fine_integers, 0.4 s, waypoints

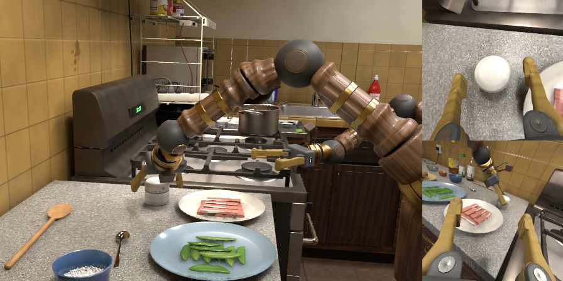R 466 217 112, 25 97 0, 97 -25 0, 100. L 606 462 52, 65 -24 -72, -34 -94 0, 100. Camera -274 1031 399, 75 -63 -22, -64 -77 4
46594,21687,11225,-13988,-10764,-13934,10000,60577,46176,5176,27563,-4768,11110,9998

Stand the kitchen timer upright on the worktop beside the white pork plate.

46553,21708,11235,-13957,-10755,-13965,10000,57386,47323,9362,27524,-4867,11088,9998
